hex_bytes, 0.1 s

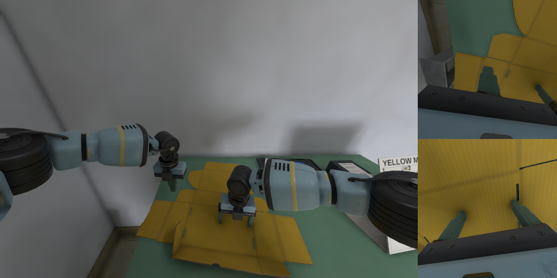R 97 515 318, 0 100 1, 99 0 -13, 95. L -145 441 411, 0 100 -1, 99 0 -12, 0. Base. Camera 529, 0 46 89, 100 0 0

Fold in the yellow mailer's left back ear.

80080080080080080020986F79D8B5800800800FFF800800800
